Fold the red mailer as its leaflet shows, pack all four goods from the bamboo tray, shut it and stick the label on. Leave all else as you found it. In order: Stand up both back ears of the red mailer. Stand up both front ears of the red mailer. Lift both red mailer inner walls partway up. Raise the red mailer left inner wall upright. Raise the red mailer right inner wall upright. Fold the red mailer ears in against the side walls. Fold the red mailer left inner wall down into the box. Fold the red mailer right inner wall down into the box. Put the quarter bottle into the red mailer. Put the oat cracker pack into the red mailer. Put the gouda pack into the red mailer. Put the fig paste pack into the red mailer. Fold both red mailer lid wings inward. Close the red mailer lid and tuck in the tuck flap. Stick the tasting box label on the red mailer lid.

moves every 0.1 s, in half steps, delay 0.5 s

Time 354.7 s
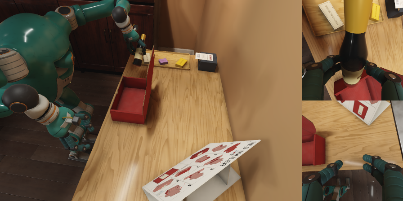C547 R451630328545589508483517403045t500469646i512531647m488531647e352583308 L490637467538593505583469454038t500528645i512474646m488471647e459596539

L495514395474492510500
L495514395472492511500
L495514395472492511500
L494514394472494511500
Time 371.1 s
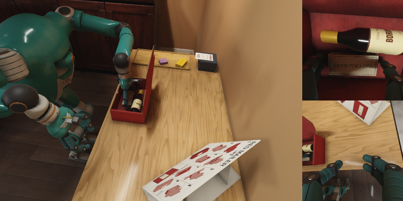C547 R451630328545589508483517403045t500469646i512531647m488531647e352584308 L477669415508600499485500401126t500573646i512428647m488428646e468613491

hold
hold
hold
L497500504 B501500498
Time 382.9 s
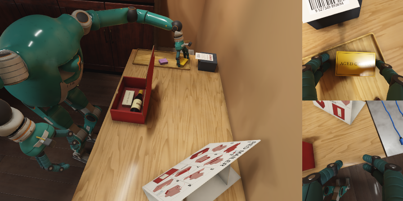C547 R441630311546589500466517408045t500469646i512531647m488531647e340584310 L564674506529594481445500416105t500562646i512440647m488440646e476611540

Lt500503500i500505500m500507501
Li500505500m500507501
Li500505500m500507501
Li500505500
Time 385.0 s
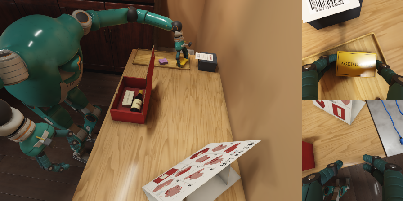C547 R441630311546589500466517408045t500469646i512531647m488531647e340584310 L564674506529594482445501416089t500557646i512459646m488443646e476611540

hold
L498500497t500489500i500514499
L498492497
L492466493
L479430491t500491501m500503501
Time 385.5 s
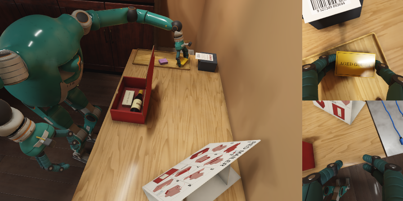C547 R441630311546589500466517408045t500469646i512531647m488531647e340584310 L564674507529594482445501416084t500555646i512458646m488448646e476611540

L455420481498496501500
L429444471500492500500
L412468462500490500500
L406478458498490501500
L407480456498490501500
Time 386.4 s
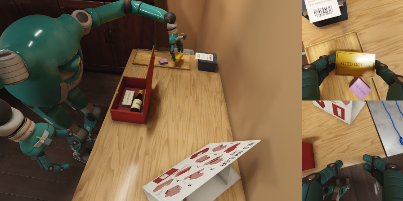C547 R441630311546589500466517408045t500469646i512531647m488531647e340584310 L549659500530594483450501414081t500554646i512458647m488455647e468600549

L404482455498490501500
L407482456499490503500
L407482456499488503500
L411482451500488500500e521500484
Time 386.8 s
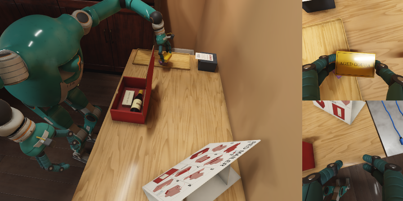C547 R441630311546589500466517408045t500469646i512531647m488531647e340584310 L529655491531594486457501410081t500554646i512458647m488455647e461594555

L416486444500490500500e540512469
L429490430499490503500e565526441
L442496416501490506500
L457496405500492504500
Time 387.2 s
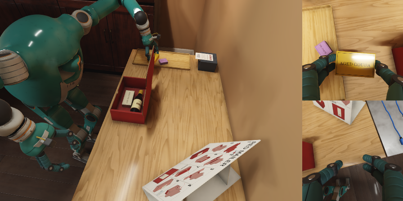C547 R441630311546589500466517408045t500469646i512531647m488531647e340584310 L509651481532594488464500407081t500554646i512458647m488455647e458590556

L469502398500492500500
L478504398499492498500
L480504394499494498500e553518370
L481504396500494500500e537490377
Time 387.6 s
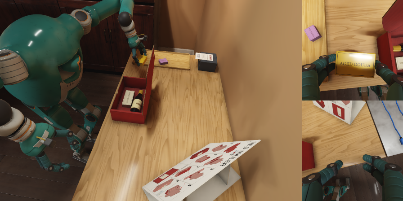C547 R441630311546589500466517408045t500469646i512531647m488531647e340584310 L491647469533594490472500404081t500554646i512458647m488455647e467593549

L478504395500494500500e524470379
L479504397498494501500e512470386
L480504399498494501500e504486388
L484502422
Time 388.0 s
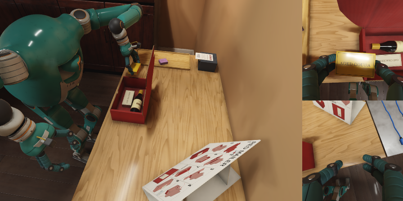C547 R441630311546589500466517408045t500469646i512531647m488531647e340584310 L483647448533594493478500402081t500554646i512458647m488455647e485602523

L490500462499498498500
hold
L501500502
hold
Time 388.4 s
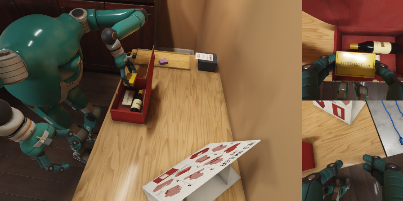C547 R441630311546589500466517408045t500469646i512531647m488531647e340583310 L479648425533594494483500402081t500554646i512458647m488455647e490598497

hold
L500532500
L501566502
L501580502
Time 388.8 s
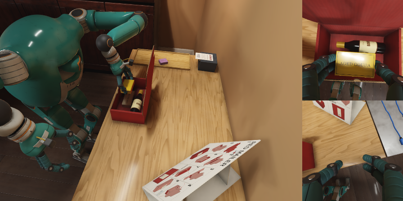C547 R441630311546589500466517408045t500469646i512531647m488531647e340584310 L477649415534594495485500401081t500554646i512458647m488455647e490597485

L500570500
L499552498
L500532500
L500514500
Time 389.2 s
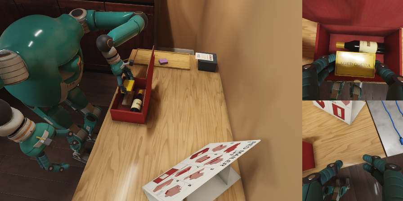C547 R441630311546589500466517408045t500469646i512531647m488531647e340584310 L477651415534594495485500401081t500554646i512458647m488455647e490599485

hold
hold
L500504500t500492500i500512499
Lt500497500i500504500
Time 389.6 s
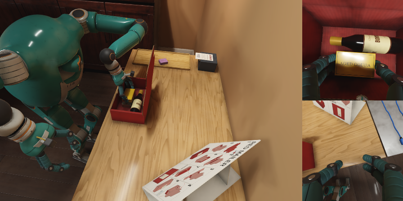C547 R441630311546589500466517408045t500469646i512531647m488531647e340584310 L477666415534594495485500401081t500554646i512458647m488455647e490608485

Lt500501500i500499500m500499500
Lt500502500i500498500m500498500
Lt500503500i500497500m500496500
Lt500504500i500496500m500494500
Lt500509500i500485500m500485500
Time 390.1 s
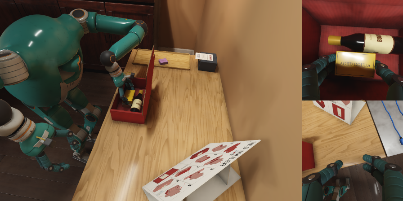C547 R441630311546589500466517408045t500469646i512531647m488531647e340584310 L477668415534594495485500401081t500555646i512458647m488455647e490609485

Lt500504500m500482500
Lt500501500m500482499
Lt500498500m500493499
Lm500501500
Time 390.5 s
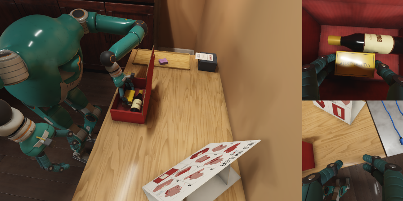C547 R441630311546589500466517408045t500469646i512531647m488531647e340584310 L477668415534594495485500401086t500557646i512455647m488454647e490609485

Lm500504500
hold
Lm500502500
L500498500m500501500
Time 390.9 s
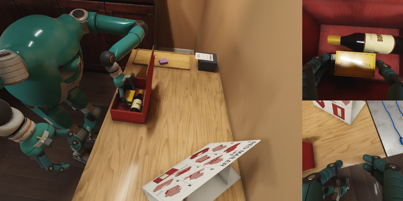C547 R441630311546589500466517408045t500469646i512531647m488531647e340584310 L477668415534594495485500401106t500562646i512441647m488437647e490609485

L500490500
L500476500
L499444503
L501418511
L509426541501498502500
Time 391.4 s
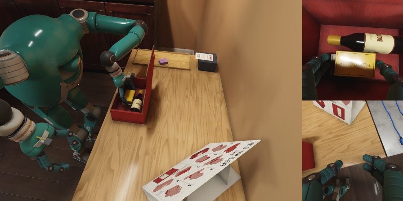C547 R441630311546589500466517408045t500469646i512531647m488531647e340584310 L477668415534594495485500401104t500561646i512441647m488440647e490609485

L514454575500494504500
L518476595500492504500
L521488603500494504500e486480615
L520492601500494504500
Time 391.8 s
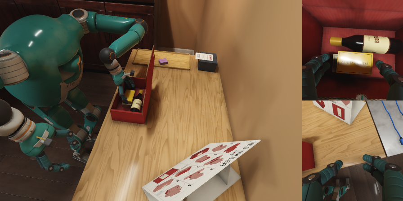C547 R441630311546589500466517408045t500469646i512531647m488531647e340584310 L477662415534594494485500401104t500561646i512441647m488440647e491606485

L520494601500492504500
L521494603501492506500
L522494602501492506500
L529496598500492504500
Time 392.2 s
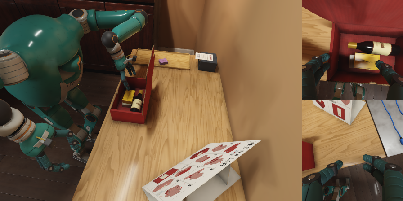C547 R441630311546589500466517408045t500469646i512531647m488531647e340584310 L480650432532595495489499401104t500561646i512441647m488440647e489598507

L539498595501490506500
L550502591499488507500
L560504583499488507500
L568508577500486509500e457482538
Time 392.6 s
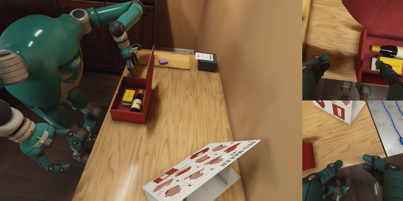C547 R441630311546589500466518408045t500469646i512531647m488531647e340584310 L484649451529596497493499400104t500561646i512441647m488440647e483595526

L573510574500484509500e470486524
L575510573500484509500
L577510574500486509500
L576510570499486510500
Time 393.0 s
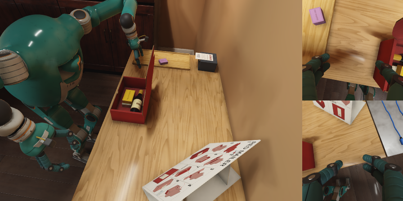C547 R441630311546589500466518408045t500469646i512531647m488531647e340584310 L492649472525597498500498400104t500561646i512441647m488440647e469591547

L576510570500484509500
L577512572500484509500
L569510567499486507500
L541508541
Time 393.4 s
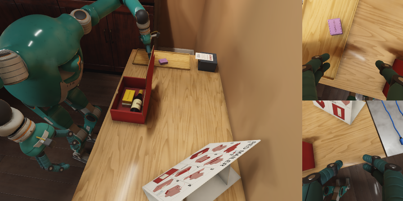C547 R441630311546589500466517408045t500469646i512531647m488531647e340584310 L507651488518598501512499401104t500561646i512441647m488440647e461588554

L515502515
hold
hold
L499500498500498500500
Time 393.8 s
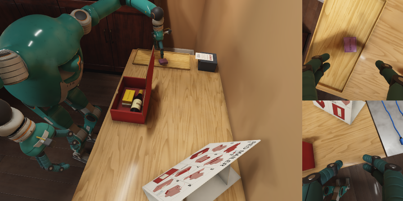C547 R441630311546589500466517408045t500469646i512531647m488531647e340584310 L524653504510599502523499403104t500561646i512441647m488440647e462590553

hold
L502512495500498500500t500492500i500508500m500508500
L506534485500494500500t500488500i500511500m500512500
L505550484500492500500i500511500m500512500
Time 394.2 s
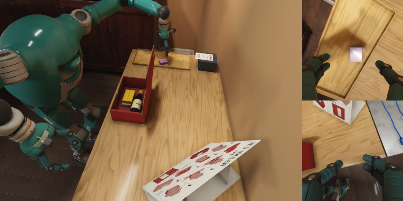C547 R441630311546589500466517408045t500469646i512531647m488531647e340584310 L529654509509600502526500403104t500561646i512441647m488440647e463591552

L502552492t500493500i500511500m500512500
L499548498t500496500i500510500m500510500e508510498
L500544500t500496500i500505500m500505500e506508499
L500538500t500494500i500505500m500504500e505508497
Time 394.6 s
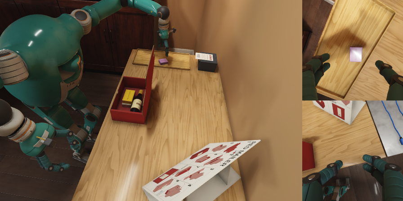C547 R441630311546589500466517408045t500469646i512531647m488531647e340584310 L529655509509600502527500404101t500560646i512442647m488442647e464592552

L500532500t500502500i500502500
L502522499t500494500i500509499m500509499
L500522500t500496500i500501500m500501500
L501514502
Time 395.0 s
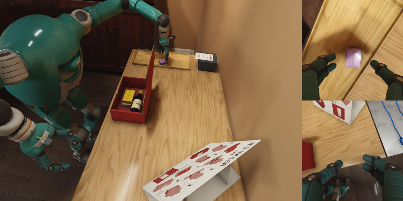C547 R441630311546589500466517408045t500469646i512531647m488531647e340583310 L530665506508600502530500405075t500549646i512456647m488457647e466595551

hold
Lt500499500
hold
hold
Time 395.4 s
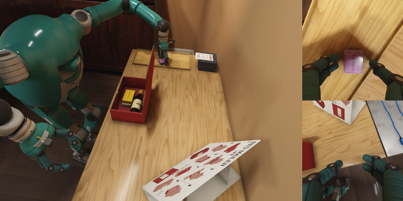C547 R441630311546589500466517408045t500469646i512531647m488531647e340584310 L530673506508600502530500405068t500546646i512461647m488461647e467597550

Lt500495500i500505500m500505500
hold
Lt500495500i500505500m500505500
Lt500495500i500505500m500505500
Lt500495500i500505500m500505500
Lt500495500i500505500m500505500
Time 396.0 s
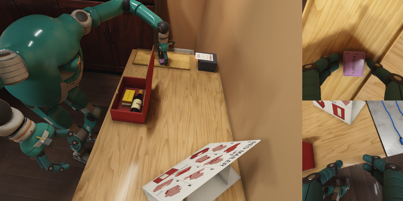C547 R441630311546589500466517408045t500469646i512531647m488531647e340584310 L530674507509600502530500405063t500541646i512461647m488461647e467598550

Lt500494500i500506500m500505500
Lt500494500i500506500m500505500
Lt500499500i500506500m500505500
Lt500496499i500503499m500502499
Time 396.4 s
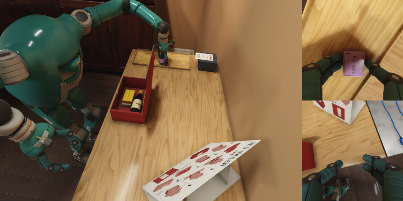C547 R441630311546589500466517408045t500469646i512531647m488531647e340584310 L530674507509600502530500405051t500535646i512467647m488467647e467598550

Lt500492498i500505499m500505499
Lt500487497i500507498m500506498
Lm500507498
Li500509498m500509498
Lt500489497
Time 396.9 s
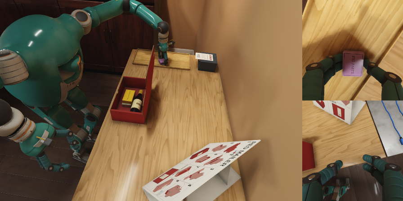C547 R441630311546589500466517408045t500469646i512531647m488531647e340584310 L530674507509600502530500405042t500531646i512472647m488472647e467598550

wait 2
L495458496
L488418491500502500500
L466420471500508500500
L441448448501512502500
L431466438501514502500
L426470433500516500500
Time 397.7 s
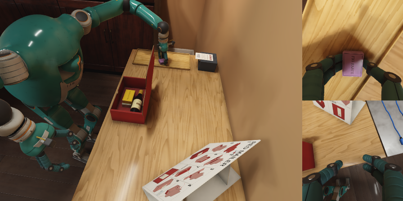C547 R441630311546589500466517408045t500469646i512531647m488531647e340584310 L530674507509600502530500405039t500529646i512472647m488472647e467598550

L425474434500518500500
L425474434500518500500
L426476433499516503500e515492482
L425476432499516503500
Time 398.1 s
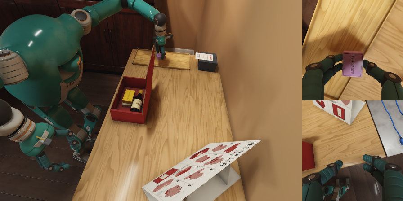C547 R441630311546589500466517408045t500469646i512531647m488531647e340584310 L523660500509600502525500403039t500529646i512472647m488472647e465592551

L430478427500516500500
L437480423500514500500
L448486415499514503500
L456492408499512503500
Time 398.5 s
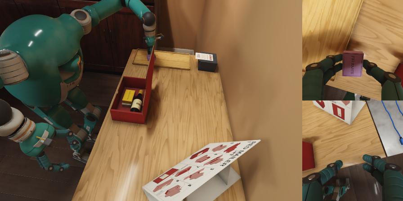C547 R441630311546589500466517408045t500469646i512531647m488531647e340584310 L507654486510600501513500401039t500529646i512472647m488472647e465591551

L466498402500510500500e559514408
L477502401500508500500e552508400
L480504399498508501500
L480504399498508501500
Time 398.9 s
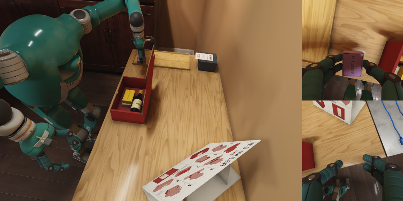C547 R441630311546589500466517408045t500469646i512531647m488531647e340584310 L492649471510600500502500400039t500529646i512472647m488472647e471591544

L479504397500508500500
L480504399500508500500
L481504401500508500500
L483504407498506501500
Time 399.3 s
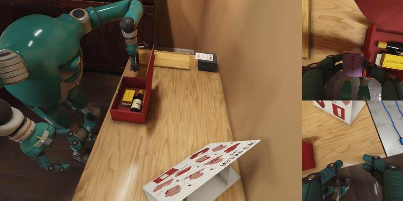C547 R441630311546589500466517408045t500469646i512531647m488531647e340584310 L484648450509600500494500400039t500529646i512472647m488472647e484594525

L488502441497504499500
L497500481
L500500500
hold
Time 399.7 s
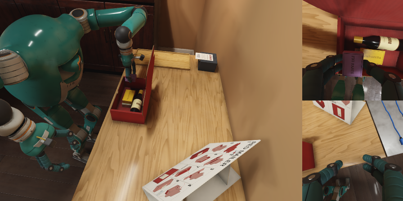C547 R441630311546589500466517408045t500469646i512531647m488531647e340584310 L480649428508600499488500401039t500529646i512472647m488472647e490597501

hold
hold
L501538502
L501574502
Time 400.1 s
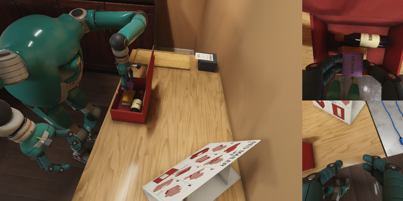C547 R441630311546589500466517408045t500469646i512531647m488531647e340584310 L477649415509600499485500401039t500529646i512472647m488472647e491598488

L500572500
L499542498
L500520500
hold
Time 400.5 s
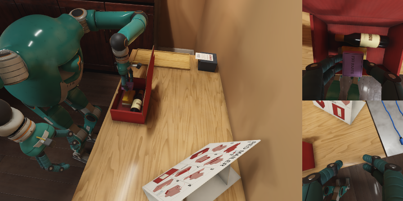C547 R441630311546589500466517408045t500469646i512531647m488531647e340584310 L477650415509600498485499401039t500529646i512472647m488472647e491598488

hold
hold
L500502500t500495499i500505499m500504499
Lt500500501i500500501m500500501
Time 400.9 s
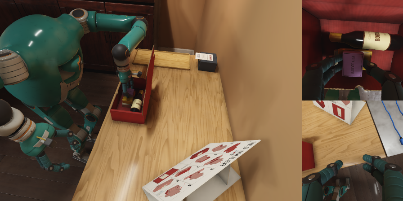C547 R441630311546589500466517408045t500469646i512531647m488531647e340584310 L477663415509600498485499401039t500529646i512472647m488472646e491606489

Lt500501500i500498500m500498500
Lt500502500i500497500m500497500
Lt500503499i500496499m500496499
Lt500508499i500492499m500491500
Lt500509499i500491499m500487500
Lt500507500m500487501
Lt500503500i500497500m500488500
